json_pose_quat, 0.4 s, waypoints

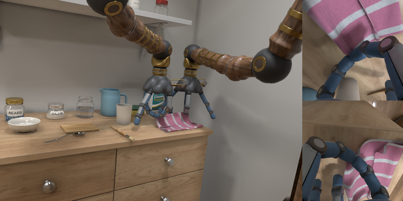R 684 -310 36, 0 0 -100, -78 63 0, 0, tips 0 -7 162, 127 0 172, 0 9 162, -119 0 176. L 665 -126 37, 0 0 -100, -93 -36 0, 0, tips 0 7 162, 121 0 174, 0 -9 162, -123 0 173. Camera -154 444 295, 82 -54 -18, -54 -84 9
{"right": {"position": [0.684, -0.310, 0.036], "rotation": [0.001, 0.429, -0.903, -0.002], "gripper": 0.000, "thumb": [0.000, -0.007, 0.162], "index": [0.127, 0.000, 0.172], "middle": [0.000, 0.009, 0.162], "ring": [-0.119, 0.000, 0.176]}, "left": {"position": [0.665, -0.126, 0.037], "rotation": [0.000, -0.826, 0.564, -0.001], "gripper": 0.000, "thumb": [0.000, 0.007, 0.162], "index": [0.121, 0.000, 0.174], "middle": [0.000, -0.009, 0.162], "ring": [-0.123, 0.000, 0.173]}}

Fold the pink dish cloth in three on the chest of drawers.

{"right": {"position": [0.669, -0.313, 0.042], "thumb": [0.000, 0.002, 0.155], "index": [0.127, 0.000, 0.173], "middle": [0.000, -0.005, 0.151], "ring": [-0.115, 0.000, 0.177]}, "left": {"position": [0.648, -0.128, 0.041], "rotation": [-0.001, -0.823, 0.569, 0.001], "thumb": [0.000, -0.003, 0.155], "index": [0.115, 0.000, 0.177], "middle": [0.000, 0.005, 0.151], "ring": [-0.116, 0.000, 0.177]}}
